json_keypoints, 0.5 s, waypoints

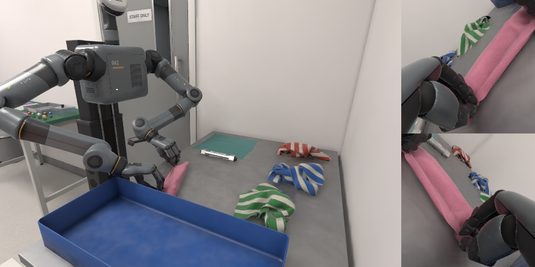R 458 -245 823, 36 15 -92, 62 70 36, 0, tips 18 45 120, 24 58 124, 6 56 123, -13 52 121. L 387 -45 823, 36 13 -92, -93 6 -35, 0, tips 16 -45 121, 24 -57 124, 6 -57 124, -13 -52 121. Base. Camera 920 -754 1260, -45 83 -32, 88 48 0
{"right": {"points": [414.4, -263.4, 933.0, 451.5, -252.2, 819.0, 463.9, -238.3, 826.2], "thumb": [17.7, 45.3, 120.2], "index": [24.5, 58.0, 124.4], "middle": [5.6, 55.9, 123.5], "ring": [-13.0, 52.2, 121.0]}, "left": {"points": [344.0, -60.9, 933.7, 377.7, -44.8, 819.2, 396.3, -46.0, 826.3], "thumb": [16.2, -45.5, 120.6], "index": [24.4, -57.1, 124.4], "middle": [5.6, -57.0, 124.0], "ring": [-13.0, -52.0, 121.2]}, "base": [0.0, 0.0, 0.000]}

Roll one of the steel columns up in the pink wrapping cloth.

{"right": {"points": [412.7, -267.3, 935.8, 444.8, -261.7, 818.9, 467.2, -236.7, 831.8], "thumb": [16.6, 28.7, 124.1], "index": [25.0, 63.4, 124.9], "middle": [5.6, 63.4, 124.6], "ring": [-14.1, 63.5, 120.9]}, "left": {"points": [338.7, -59.7, 936.4, 365.2, -43.1, 819.2, 398.1, -45.2, 831.6], "thumb": [16.8, -28.9, 123.4], "index": [25.0, -63.6, 124.2], "middle": [5.6, -62.7, 124.6], "ring": [-14.1, -63.3, 121.1]}}
